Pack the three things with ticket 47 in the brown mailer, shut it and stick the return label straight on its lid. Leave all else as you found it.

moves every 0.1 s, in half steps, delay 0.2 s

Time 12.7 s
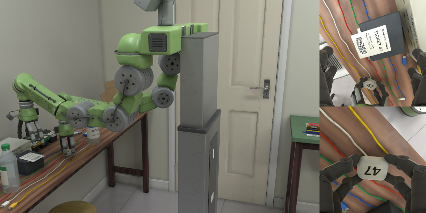C516 R387667629500600501542501409037t520474646i518527646m482526646r482475646e463616637 L356641600500600500428500569126t518572646i518428646m482428646r482572646e423604573

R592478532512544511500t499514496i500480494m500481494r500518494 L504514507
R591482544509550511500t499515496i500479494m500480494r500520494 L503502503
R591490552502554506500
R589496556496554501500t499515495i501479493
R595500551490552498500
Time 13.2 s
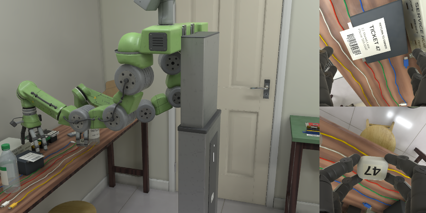C516 R407658636491599510510511401037t519474646i518527646m482526646r482474646e484621639 L356649604500600500428500569126t518572646i518428646m482428646r482572646e424608574

R601502543488548495500
R604502533488542492500
R597502523488534492500
R576502512492524494500
R550502507495516494500
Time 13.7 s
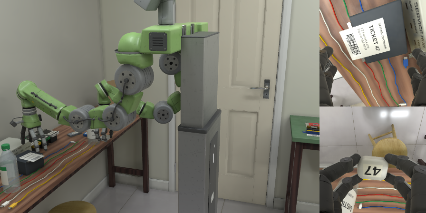C516 R432657648496600504466503406037t520474646i518527646m482526646r482475646e506623643 L356649604500600500428500569126t518572646i518428646m482428646r482572646e424608574

R525502502
R508502501t499512496i501482494m501483495r501515495
Rt499510497i501486496m501487497r501512497
Ri501486496m501487497r501512497
Ri501486496m501487497r501512497
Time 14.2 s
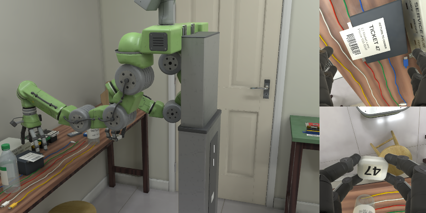C516 R444658650500600500454500411037t520474646i518527646m482526646r482475646e516623643 L356649604500600500428500569126t518572646i518428646m482428646r482572646e424608574

Ri501486496m501487496r501513496 B501497499
R502498499i501486496m501486496r501513496 B503490498
Ri501486496m501486496r501513496 B505483498
Ri501486496m501487496r501512496 B507476497
Ri502486496m502487496r502512496 B509470495
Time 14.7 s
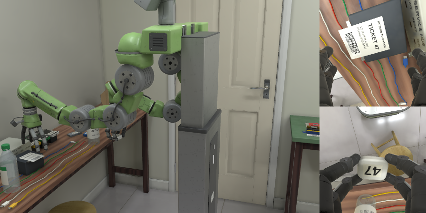C516 R444658652500600501454501411038t519474646i518527646m482527646r482474646e516622647 L356649606500600501428500570126t518572646i518428646m482428646r482572646e424608579

Ri502486496m502487497r502512497 B510463494
Ri502486496m502487497r502512497 B512458493
Ri502486496m502487497r502512497 B514453492
Rt498510497i502486496m502486496r502513497 B515448492
Ri502486496m502486496r502513497 B516443491
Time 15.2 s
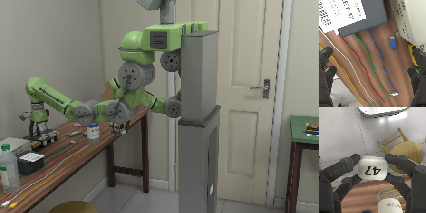C516 R447658671500600500452500412038t519474646i518527646m482527646r482474646e519622663 L358649627500600500429500571126t518572646i518428646m482428646r482572646e426608596

Ri502486496m502486496r502513497 B517440490
Ri502486496m502486496r502513496 B518437490
Ri502486496m502486496r502513496 B518434490
Ri502486496m502486496r502513496 B519433489
Ri502486496m502486496r502512496 B519432489
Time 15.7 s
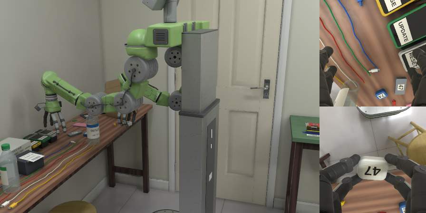C516 R453658706500600500449500414038t519473646i518527646m482527646r482474646e524622695 L363649665500600500432500573126t518572646i518428646m482428646r482572646e429608632

Ri502486496m502486497r502512497 B519431489
Ri502486496m502486497r502512497 B519432489
Ri502486496m502486496r502512497 B519434489
Ri502486496m502486496r502513497 B519435489
Ri502486496m502486496r502513497 B518437490
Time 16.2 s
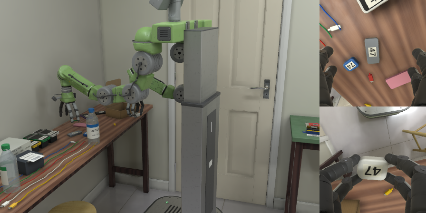C516 R463658751500600500445500416038t519473646i518527646m482527646r482474646e534622740 L371649715500600500435500576126t518572646i518428646m482428646r482572646e436608682

Ri502486496m502486496r502513497 B517441491
Ri502486496m502486496r502513496 B515445491
Ri502486496m502486496r502513496 B514449492
Ri502486496m502486496r502513496 B513454493
Ri502486496m502486496r502512497 B512460494
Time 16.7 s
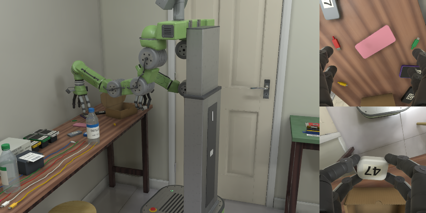C516 R471658784500600500443500418038t519473646i518527646m482527646r482474646e541622767 L378649750500600500438500578126t518572646i518428646m482428646r482572646e441608711

Ri502486496m502486496r502512497 B510466494
Ri502486496m502486496r502512497 B508473495
Ri502486496m502486496r502513496 B506479496
Ri502486496m502486496r502513496 B504485498
Ri502486496m502486496r502513496 B502492499
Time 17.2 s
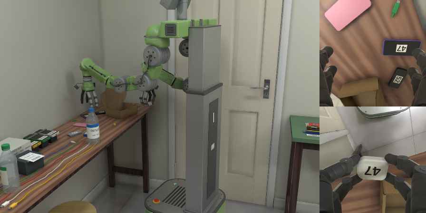C516 R478658808500600500441500420038t519473646i518527646m482527646r482474646e548622790 L384649777500600500440500580126t518572646i518428646m482428646r482572646e446608737

Ri502486496m502486496r502512497
Ri502486496m502486496r502512497
Ri502486496m502486496r502512497
Ri502486496m502486496r502513496
Ri502486496m502486496r502513496
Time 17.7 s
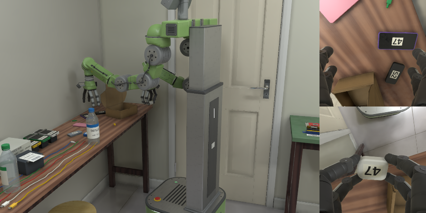C516 R479658810500600500440500420038t519473646i518527646m482527646r482474646e548622792 L385649779500600500440500580126t518572646i518428646m482428646r482572646e447608739

Ri502486496m502486496r502513496
Ri502486496m502486496r502512497
Ri502486496m502486496r502512497
Ri502486496m502486496r502512497
Ri502486496m502486496r502512496
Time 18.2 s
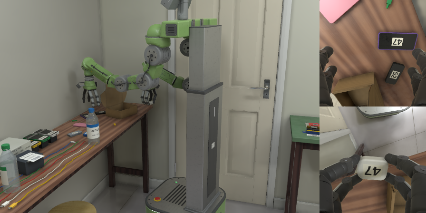C516 R479658811500600500440500420038t519473646i518527646m482527646r482474646e548622792 L385649780500600500440500580126t518572646i518428646m482428646r482572646e447608739

R497498505i502486496m502486496r502513496 L502506499
R486498514501500502500i502486496m502486496r502513496 L500518497
R470498530501502504500i502486496m502486496r502512497e471492509 L498536494
R455496549501502507500i502486496m502486496r502512497e458482515 L494554492
R445494565501502507500t499511497i502485496m502485496r502514497e449484520 L494556492
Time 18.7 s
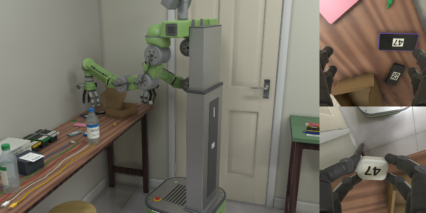C516 R477658812500600500440500420038t519473646i518527646m482527646r482474646e547622792 L385651779500600500440500580126t518572646i518428646m482428646r482572646e447609739

R444492573502504509500t499513496i502482495m502483495r502516495 L496544493
R459492576502502506500t499515496i502480494m502480494r502519495 L498524494
R484496574502498499500t499515495i502479493m502479493r502520493 L500508497
R502502561500496494500i502479493m502479493r502519494
R506506545499496493500i502479493m502479493r502519494
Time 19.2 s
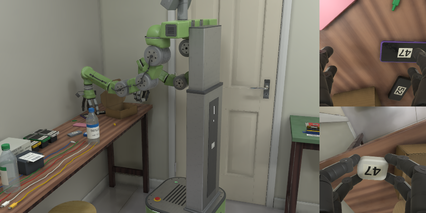C516 R463657831495600501439498421038t519474646i518527646m482527646r482474646e532619800 L383663778500600500440500580126t518572646i518428646m482428646r482572646e447615738

R506506526500498494500t499512497i502482495m502483495r502515496
Rt499511497i502485496m502485496r502513496
R501498502t499510497i502486496m502486496r502512496
R502498499i502486496m502486496r502512496
Ri502486496m502486496r502512496
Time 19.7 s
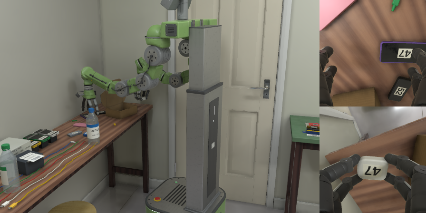C516 R464658840500600500440500420038t519473646i518527646m482527646r482474646e529617803 L383663778500600500440500580126t518572646i518428646m482428646r482572646e447615738

Ri502486496m502486496r502513497
Ri502486496m502487496r502513497
R500498497i502486496m502487496r502513497
Ri502486496m502487496r502513496
Ri502486496m502486496r502513496
Ri502486496m502486496r502513496
Ri502486496m502486496r502512497
Ri502486496m502486496r502512497 L502502499
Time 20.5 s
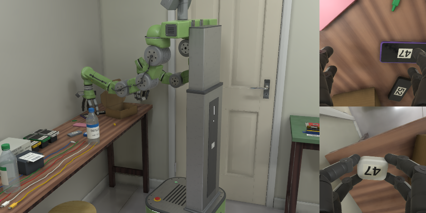C516 R464658840500600500440500420038t519473646i518527646m482527646r482474646e529617803 L383663778500600500440500580126t518572646i518428646m482428646r482572646e447615738

Ri502486496m502487496r502512497 L502514499
Ri502486496m502487496r502513496 L500526500
Ri502486496m502487496r502513496 L499534498
Ri502486496m502486496r502513496 L500534497
Ri502486496m502486497r502512497 L502530499
Ri502486496m502486497r502512497 L504522499
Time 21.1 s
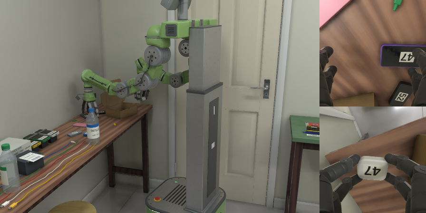C516 R464658840500600500440500420038t519473646i518527646m482527646r482474646e529617803 L382670778500600500440500580126t518572646i518428646m482428646r482572646e448618737

Ri502486496m502486497r503512497 L514512491
Ri503486496m503486496r503513497 L523508484
Ri503486496m503486496r503513497 L527504483r500498501
Ri503486496m503486496r503513496 L524498485
Ri503486496m503486496r503513496 L512488495t500497501
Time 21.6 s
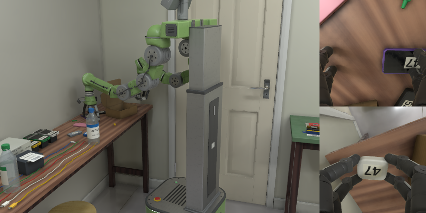C516 R464658840500600500440500420038t519473646i518527646m482527646r482474646e529617803 L384673776499600501440499580126t518574646i518428646m482428646r482575645e450621736

Ri503486496m503486496r503513496 L498476510r500497501
Ri503486496m503486496r503512497 L482474525
Ri503486496m503486496r503512497 L472478539r500499500
Ri503486496m503486496r503512497 L468482543t500501500r500501500
Ri503486496m503486496r503513496 L468480543r500501500
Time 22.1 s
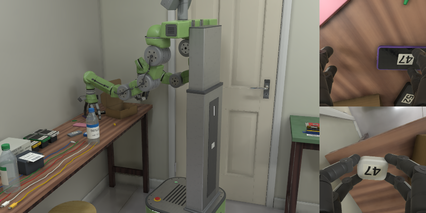C516 R464658840500600500440500420038t519473646i518527646m482527646r482474646e529617803 L384669779500600500440500580126t518572647i518428646m482428646r482571647e448617739

Ri503486496m503486496r503513496 L474484537
Ri503486496m503486496r503513496 L482486528
Ri503486496m503486496r503512497 L490492513
Ri503486496m503486496r503512497
Ri503486496m503486496r503512497 L502498499
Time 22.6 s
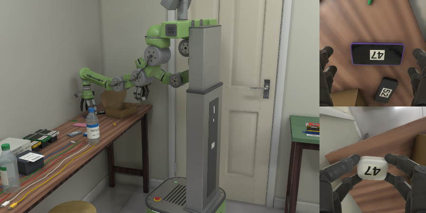C516 R464658840500600500440500420038t519473646i518527646m482527646r482474646e529617803 L377666788501600500440501580126t518573647i518428646m482428646r482572647e441608745

Ri503486496m503486496r503513496
Ri503486496m503486496r503513496 L502500499
Ri503486496m503486496r503513496 L500510500
Ri503486496m503486496r503512497 L500522500
Ri503486496m503486496r503512497 L498532501500498500500
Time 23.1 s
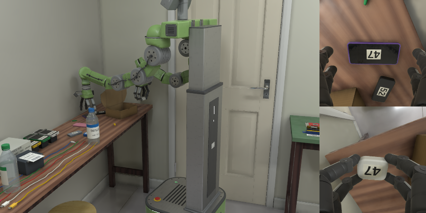C516 R464658840500600500440500420038t519473646i518527646m482527646r482474646e529617803 L377666789500600500440500580126t518573647i518428646m482428646r482572647e441608745

Ri503486496m503486496r503512497 L498536501
Ri503486496m503486496r503513496 L500528500
Ri503486496m503486496r503513496 L502518499
Ri503486496m503486496r503513496 L503508497
Ri503486496m503486496r503512497 L503502497
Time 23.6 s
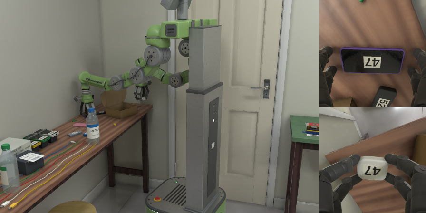C516 R464658840500600500440500420038t519473646i518527646m482527646r482474646e529617803 L376674790500600500439500580126t518573647i518428646m482428646r482572647e440608746

Ri503486496m503486496r503512497
Ri503486496m503486496r503512496 Lt500497500i500503500m500503500r500497500
Ri503486496m503486496r503513496 Lt500491500i500509500m500509500r500492500
Ri503486496m503486496r503513496 Lt500488500i500513500m500513500r500488500
Ri503486496m503486496r503512497 Lt500488500i500513500m500513500r500488500
Ri503486496m503486496r503512497 Lt500491500i500513500m500513500r500488500
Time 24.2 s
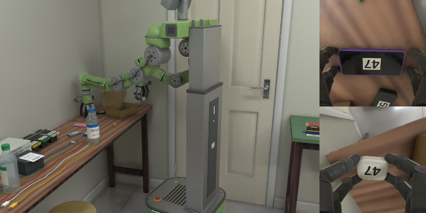C516 R464658840500600500440500420038t519473646i518527646m482527646r482474646e529617803 L376675790500600500439500580116t518566646i518434646m482434646r482566647e440608746

Ri503486496m503486496r503512497 Lt500496501i500502501m500502501r500499501
Ri503486496m503486496r503513497 Lt500499502i500511502m500511502r500489502
Ri503486496m503486496r503513497 Lt500492503i500521503m500522503r500479503
Ri503486496m503486496r503513496 Lt500486503i500530502m500530502r500471502
Ri503486496m503486496r503513496 Lt500485502i500528501m500528501
Ri503486496m503486496r503513496 Li500526501r500471502
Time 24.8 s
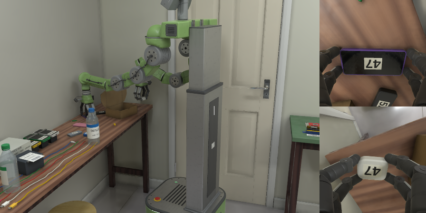C516 R464658840500600500440500420038t519473646i518527646m482527646r482474646e529617803 L376674790500600500439500580106t518562648i518440647m482440647r482562647e440608746

Ri503486496m503486496r503512496
Ri503486496m503486496r503512497
Ri503486496m503486496r503512497 Lr500470501
Ri503486496m503486496r503513497
Ri503486496m503486496r503513497 L502502499
Ri503486496m503486496r503513496 L502488499
Ri503486496m503486496r503513496 L503468497
Ri503486496m503486496r503513496 L511444491501494502500
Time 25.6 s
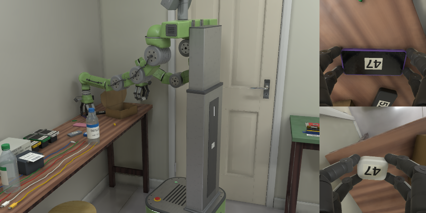C516 R464658840500600500440500420038t519473646i518527646m482527646r482474646e529617803 L376674790500600500439500580104t519562648i518441647m482441647r482562647e440608746

Ri503486496m503486496r503512497 L523430481500486500500
R503498497i503486496m503486496r503512497 L543434464499474498500
Ri503486497m503486496r503512497 L560444453497460500500
Ri503486496m503486496r503513496 L567456449497452500500
Ri503486496m503486496r503513496 L564462455497448500500
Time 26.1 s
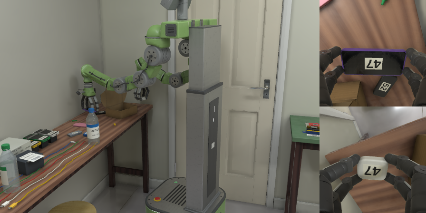C516 R464658840500600500440500420038t519473646i518527646m482527646r482474646e529617803 L382660784500600500428500570104t519562648i518441647m482441647r482562647e444611743

Ri503486496m503486496r503513497 L556472461496446498500
Ri503486496m503486496r503512497 L551480470497444497500
Ri503486496m503486496r503512497 L547488481497444497500
Ri503486496m503486496r503513496 L544494490497446500500
Ri503486496m503486496r503513496 L544500500497446500500
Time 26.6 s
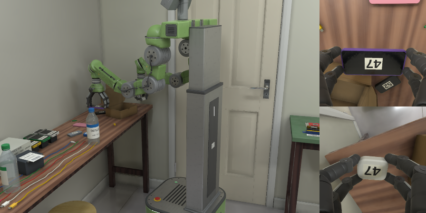C516 R464658840500600500440500420038t519473646i518527646m482527646r482474646e529617803 L398652774500600498404500527104t519562648i518441647m482441647r482562647e457616734

Ri503486496m503486496r503513496e498502501 L543504508498446501500e530482493
Ri503486496m503486496r503512497 L542508519500446500500
Ri503486496m503486496r503512497 L546508530500446500500
Ri503486496m503486496r503512497 L551510539500446500500
Ri503486496m503486496r503512497 L554506549503446500500
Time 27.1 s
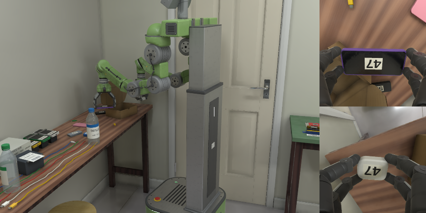C516 R464658840500600500440500420038t519473646i518527646m482527646r482474646e528617803 L409653776500600497403499476104t519562648i518441647m482441647r482562647e466615732

Ri503486496m503486496r503512497 L562502558503446500500
Ri503486496m503486496r503513497 L571498566503448500500
Ri503486496m503486496r503513496 L572494567503452500500
Ri503486496m503486496r503513496 L567490561503460500500
Ri503486496m503486496r503513496 L551490546503472500500
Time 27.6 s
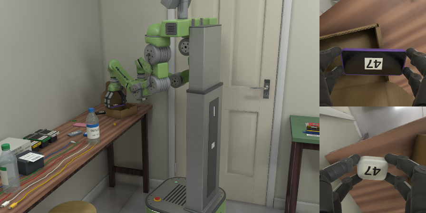C516 R464658840500600500440500420038t519473646i518527646m482527646r482474646e528617803 L428654794500600499429499429104t519562648i518441647m482441647r482562647e473619738

Ri503486496m503486496r503512497 L532492528502482499500
Ri503486496m503486496r503512497 L516496513502492499500
Ri503486496m503486496r503512497
Ri503486496m503486496r503512497
Ri503486496m503486496r503512497
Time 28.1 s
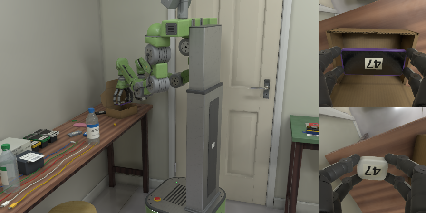C516 R464658840500600500440500420038t519473646i518527646m482527646r482474646e528617803 L436653801500600500441500420104t519562648i518441647m482441647r482562647e475618741

Ri503486496m503486496r503513496
Ri503486496m503486496r503513496
Ri503486496m503486496r503512497 L500498497
Ri503486496m503486496r503512497
Ri503486496m503486496r503512497 L500498497t500487502
Ri503486496m503486496r503512497
Ri503486496m503486496r503512497
Ri503486496m503486496r503512496
Ri503486496m503486496r503513496 L496504501
Ri503486496m503486496r503513497 L486516509e491506511
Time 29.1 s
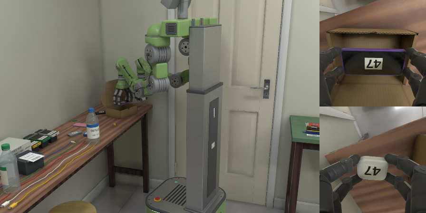C516 R464658840500600500440500420038t519473646i518527646m482527646r482474646e528617803 L435653801500600500440500420104t519562648i518441647m482441647r482562647e475618741

Ri503486496m503486496r504512497 L482532513e489512512
Ri504486496m503486496r504512497 L485552510e495518504
Ri504486496m504486496r504513497 L491564505e502524496
Ri504486496m504486496r504513497 L498564501
Ri504486496m504486496r504513497 L502554499
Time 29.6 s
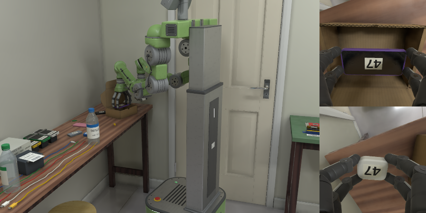C516 R464658840500600500440500420038t519473646i518527646m482527646r482474646e528618803 L432663804501600499440500420104t519562648i518441647m482441647r482562647e473622742

Ri504486496m504486496r504513496 L502536499
Ri504486496m504486496r504513496 L500520497t500494501i500513501m500513501r500484502
Ri504486496m504486496r504513496 Lt500499500i500500501m500500501r500500501
Ri504486496m504486496r504512497 Lt500501500i500499500m500499500r500501500
Ri504486496m504486496r504512497 Lt500501500i500499500m500498500r500501500
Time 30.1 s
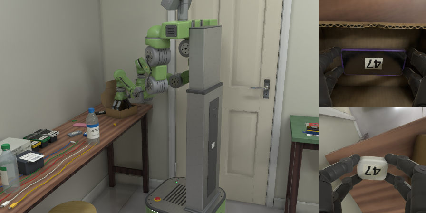C516 R464658840500600500440500420038t519473646i518527646m482527646r482474646e528618803 L432674804500600500440500420105t519562648i518441647m482441647r482562647e474626741

Ri504486496m504486496r504512497 Lt500502500i500499500m500499500r500502500
Ri504486496m504486496r504512496 Lt500503500i500498500m500498500r500502500
Ri504486496m504486496r504512496 Lt500507500i500490500m500492500r500507500
Ri504486496m504486496r504512496 Lt500505499i500492500r500505500
Ri504486496m504486496r504512497 Lm500494500
Ri504486496m504486496r504512497 Li500499500
Ri504486496m504486496r504512497
